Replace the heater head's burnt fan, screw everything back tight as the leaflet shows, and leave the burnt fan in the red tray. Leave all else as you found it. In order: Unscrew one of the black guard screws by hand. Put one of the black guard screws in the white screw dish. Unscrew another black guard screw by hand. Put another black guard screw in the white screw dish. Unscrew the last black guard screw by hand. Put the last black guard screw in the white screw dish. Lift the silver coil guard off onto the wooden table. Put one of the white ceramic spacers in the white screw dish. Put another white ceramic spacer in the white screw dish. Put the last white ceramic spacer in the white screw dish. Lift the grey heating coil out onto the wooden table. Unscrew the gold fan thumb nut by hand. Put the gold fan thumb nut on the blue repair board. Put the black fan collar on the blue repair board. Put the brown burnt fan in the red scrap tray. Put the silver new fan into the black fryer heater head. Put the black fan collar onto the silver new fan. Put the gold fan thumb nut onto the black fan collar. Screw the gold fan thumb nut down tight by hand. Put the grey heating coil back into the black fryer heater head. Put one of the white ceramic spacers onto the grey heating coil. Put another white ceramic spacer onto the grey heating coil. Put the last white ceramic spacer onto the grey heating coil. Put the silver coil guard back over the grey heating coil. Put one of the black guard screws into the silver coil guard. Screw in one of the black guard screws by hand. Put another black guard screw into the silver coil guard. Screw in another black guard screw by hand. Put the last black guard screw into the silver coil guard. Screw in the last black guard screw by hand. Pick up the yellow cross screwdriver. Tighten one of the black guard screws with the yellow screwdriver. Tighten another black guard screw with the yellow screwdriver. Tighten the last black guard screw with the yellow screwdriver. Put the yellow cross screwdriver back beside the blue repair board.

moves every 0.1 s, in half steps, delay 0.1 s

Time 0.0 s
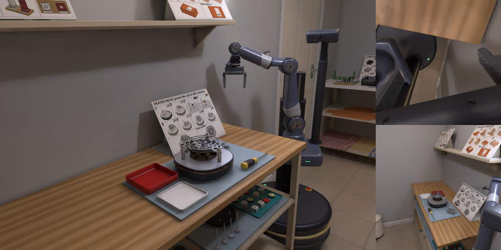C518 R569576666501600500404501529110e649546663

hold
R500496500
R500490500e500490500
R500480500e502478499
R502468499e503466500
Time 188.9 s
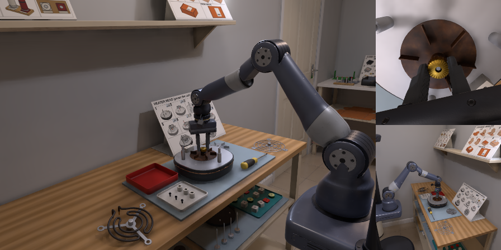C518 R512615521500600500404500472028e566514470

R502498499500474500500
hold
hold
R500498497500500500511
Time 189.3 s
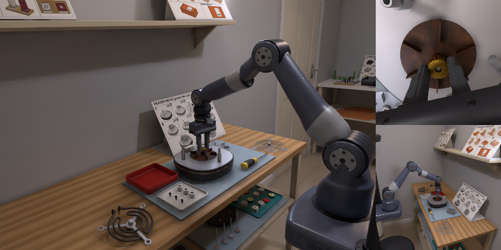C518 R512615521500600500417500444028e566514470

hold
hold
R504498499
R504498499500508500500
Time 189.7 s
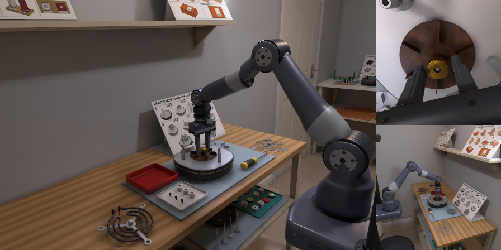C518 R512615521500600500417500444039e566514470

R503498500500550500500
R502498499500594500500
R502498499500614500500
R502498499498618501500
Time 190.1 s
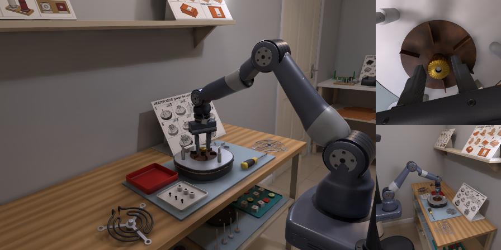C518 R512615521500600500402500478039e566514470

R503500500500620503500
R503500500500620500500
R502498499500618500500
R502498499498616501500
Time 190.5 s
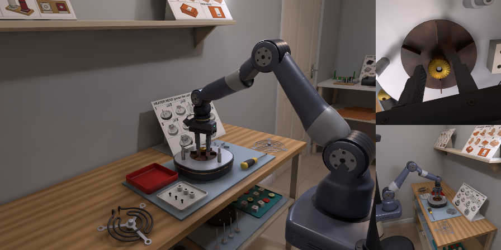C518 R512615521501600500422500563039e565514470

R502498499500618503500
R502498499500618500500
R502498499500618500500
R502498499498618501500
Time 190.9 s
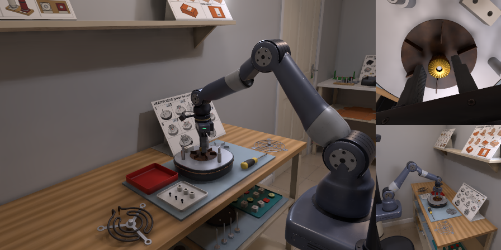C518 R512615521501600500500500600039e565514470

R502498499500616503500
R503498500501618502500
R503498500498618501500
R502498499498618501500
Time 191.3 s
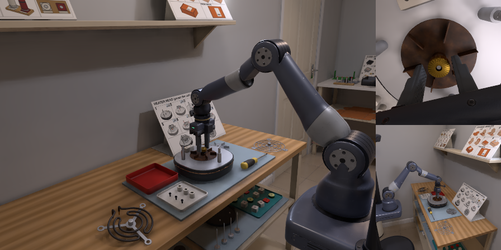C518 R512615521500600500579500562039e566514470

R502500499498618501500
R502500499500618500500
R503498500500618500500
R502498499500618503500
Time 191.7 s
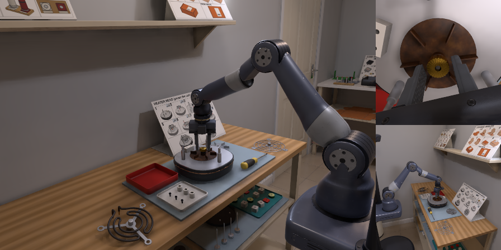C518 R512615521500600500597500477039e565514471

R502498499500618503500
R502498499500618500500
R502498499500616500500
R502498499501616502500
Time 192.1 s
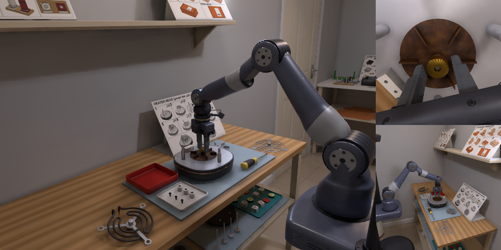C518 R512615521500600500543500409039e566514470

R503498500500620503500
R503498500498612501461
R503500500500566500500
R502500499500522500500
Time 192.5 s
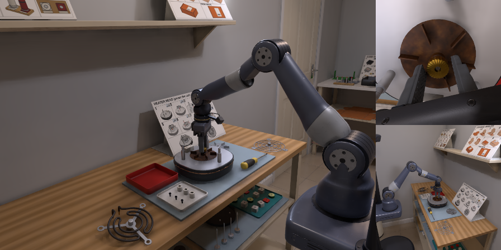C518 R512615521500600500458500409035e566514470

hold
hold
hold
R502498496500450500500
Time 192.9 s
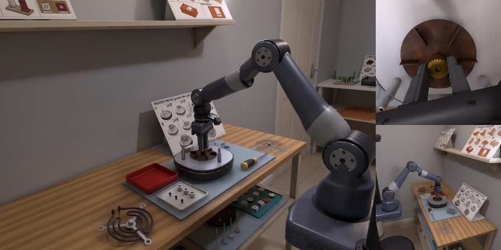C518 R512615521500600500449500414028e566514470

R502498496500400500500
R502498496502382499500
R502498496502382499500
R502498496502380499500
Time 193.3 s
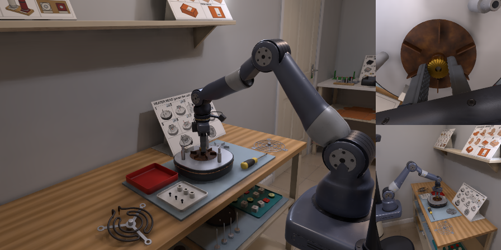C518 R512615521500600500516500401028e566514470

R502498496502380499500
R502498496502380499500
R502498496500382500500
R502498496500380500500
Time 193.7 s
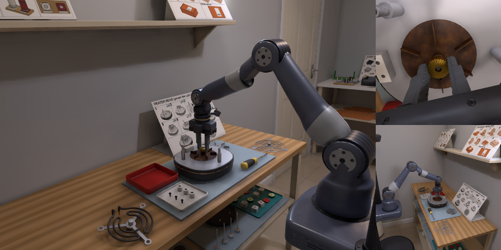C518 R512615521500600500587500451028e566514470

R502498496500380500500
R502498496500380497500
R502498496500382497500
R502498496500380497500
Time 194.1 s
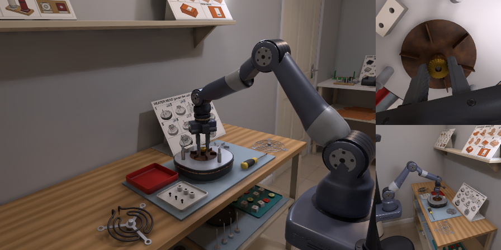C518 R512615521500600500593500538028e566514470

R502498496499380498500
R502498496500380497500
R502498496502380499500
R502498496502380499500
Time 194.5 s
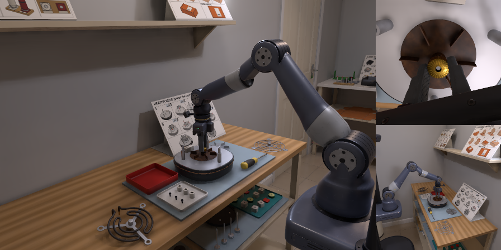C518 R512615521500600500528500596028e566514471

R502498496502382499500
R502498496502380499500
R502498496502382499500
R502498496502380499500
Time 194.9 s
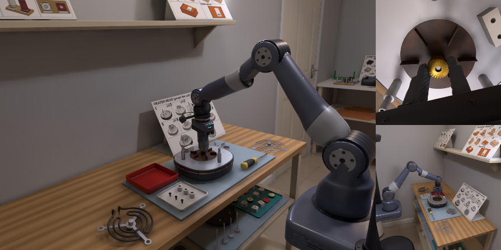C518 R512615521500600500443500582028e566514471

R502498496502378499500
R502498496502378499500
R502498496502380499500
R502498496502382499500
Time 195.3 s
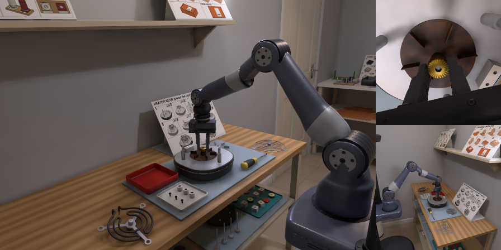C518 R512615521500600500400500507028e566514470

R502498496499388498500
R502498496499430498500
hold
hold
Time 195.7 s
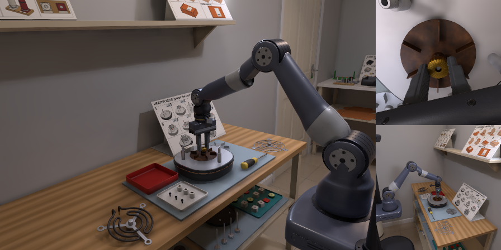C518 R512614521500600500416500446028e566514470

hold
R502498499500500500500
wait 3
R502498499500500500511
hold
hold
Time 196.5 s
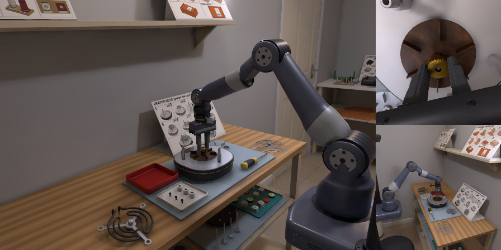C518 R512614521500600500416500446032e566514470

hold
R502498499500518500500
R503498498500562500500
R503498498500602500500
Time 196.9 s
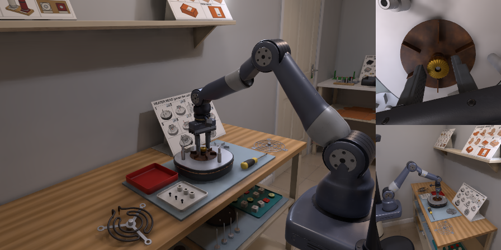C518 R512614521500600500413500450039e566514470

R502498499500616500500
R502500499498616501500
R502500499498618501500
R503498500500618500500
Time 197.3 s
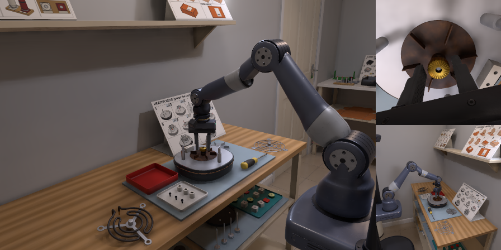C518 R512614521500600500404500529039e566514470

R503498500500618500500
R502498499501618502500
R502498499500616503500
R502498499498618501500
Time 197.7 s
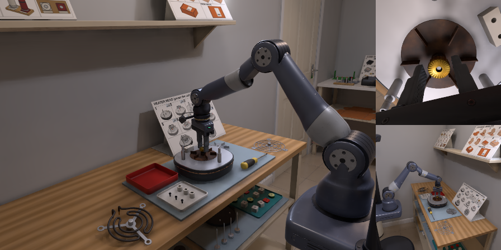C518 R512615521501600500463500593039e565514470

R503498500498618501500
R502498499500616500500
R503498498500616500500
R502500499498618501500
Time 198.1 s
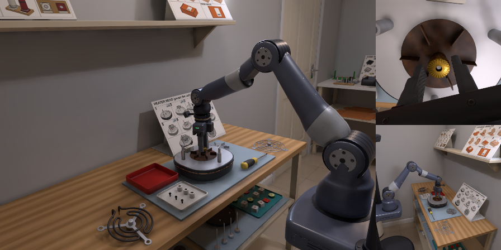C518 R512614521500600500549500587039e566514470

R502498499500618503500
R502498499501618502500
R502498499500618500500
R503500500498618501500
